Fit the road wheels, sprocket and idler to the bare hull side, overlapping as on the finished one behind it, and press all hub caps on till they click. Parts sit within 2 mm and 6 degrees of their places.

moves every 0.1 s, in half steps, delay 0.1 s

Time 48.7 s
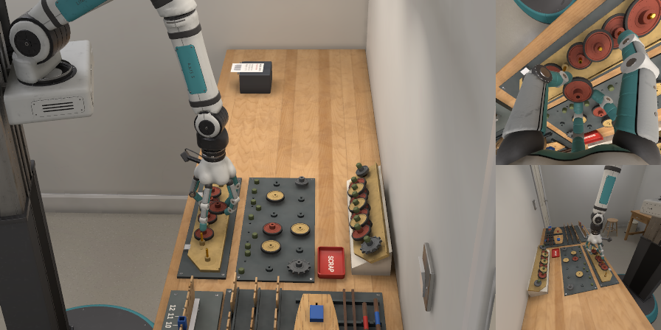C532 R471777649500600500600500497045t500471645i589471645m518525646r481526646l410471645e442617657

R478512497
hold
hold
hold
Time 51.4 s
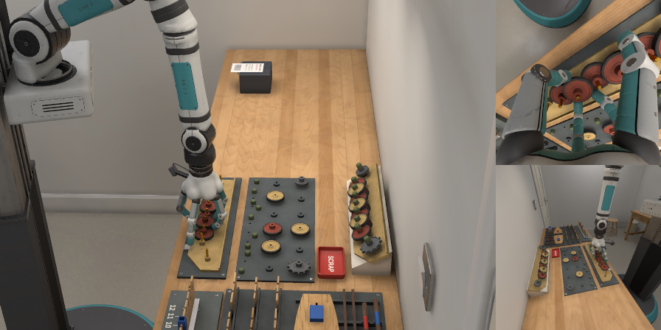C532 R465787648499600500600501497049t500468646i589471645m518526646r480528646l411471645e446624654

R498484500t500495500i503499499m503504500r497504500l497499499
R502468500t500489500i512496493m506508500r494508500l489496494
R516454500t500487501i513496492m507509501r494509501l487496492
R534452497500502500500t500492501i513496492r496505501l485495490
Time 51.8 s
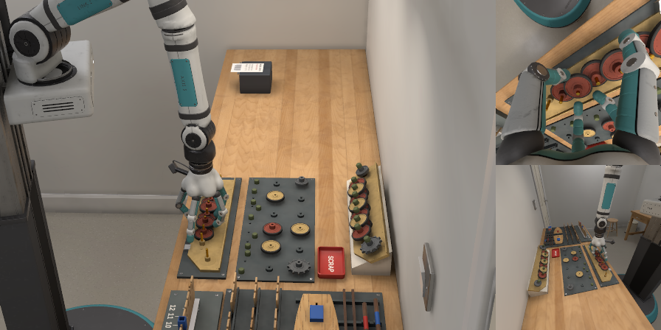C532 R465784648500600500600500497054t500466646i590471645m520529646r478530646l410471644e444621654

R566468492500504500500i511497492l486496490
R592486490500506500500t500499500i508497494l490497493
R608496490500508500500i507498494l493498495
R610502489500508500500i506498495
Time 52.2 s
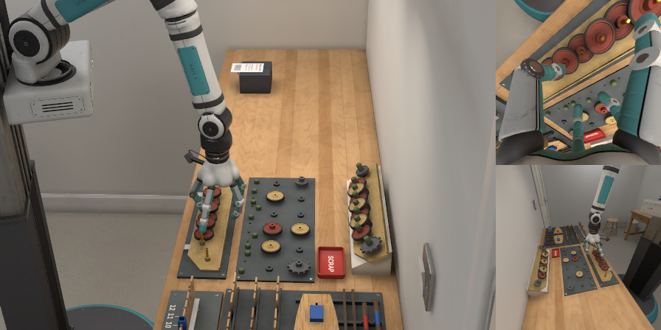C532 R478776646500600500600500494073t500455647i606466634m526536646r473536647l391465632e443619656

R608512488500508498500i504499497
R600522488500506498500
R574528492500504498500
R546530497500504498500
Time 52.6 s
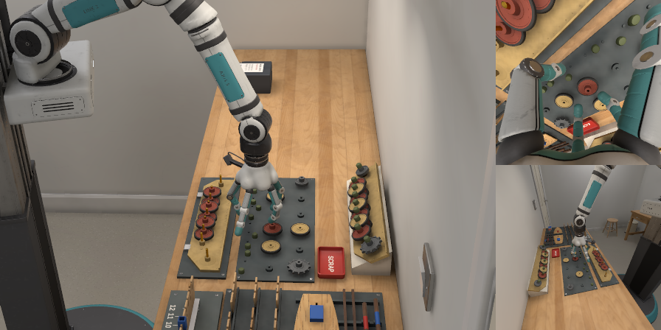C532 R502779644499600500599501488074t500455646i612464629m526536647r473536647l387464630e450630657

R520520498l500500499
Ri501500500
hold
Rl496499496
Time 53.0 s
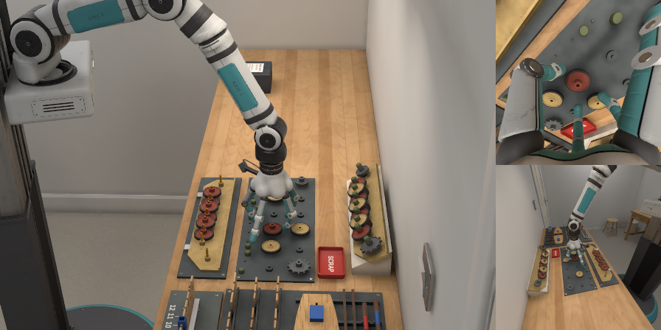C532 R508784643500600500599500487074t500455646i613464629m526536647r473536647l389464631e452637657

Rl496499496
Ri501499499
R498510500t500503500m498497500r503497500l497499497
R498530500t500506500m496494500r505494500
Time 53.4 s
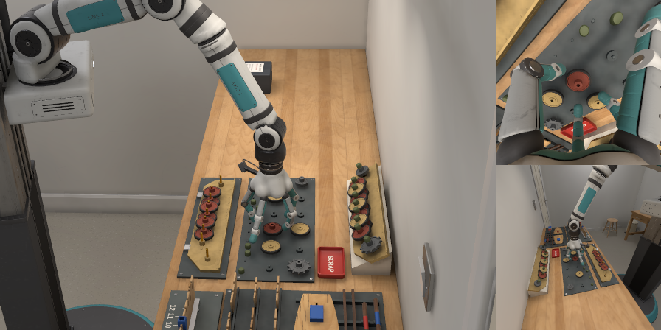C532 R508784643500600500599500487074t500455646i612464630m526536647r473536647l390465632e452637657

R498536500t500509500m495492500r506492500
R498526500t500511500m494491500r507491500
R498512500t500503499m498497499r502497499
Rt500513495i498501502m492489496r508489495l500499500
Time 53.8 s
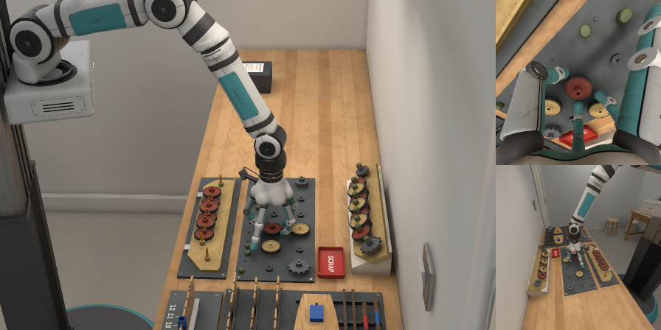C532 R508790643500600500599500487056t500464646i613463629m521529647r479529647l390465632e454642657

Rt500501500i500501500m499499500r501498500l498499497
Rt500498501m501501501r500501501
Rt500510496i499500501m494492496r506492496l499500499
Rt500523488i494501505m487483490r513482489l501500501
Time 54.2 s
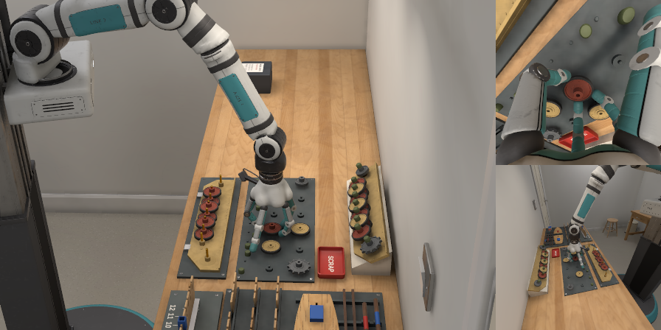C532 R508791643500600500599500487050t500467646i612464630m519526646r481526647l391464632e454643656

R498490500t500529483m484478486r517477485l504501503
R498476500i494502505l505502504
R492456498t500528485i494502505m484479487r517477486l506502505
R478436495500498500500t500527485i494502505l506502504
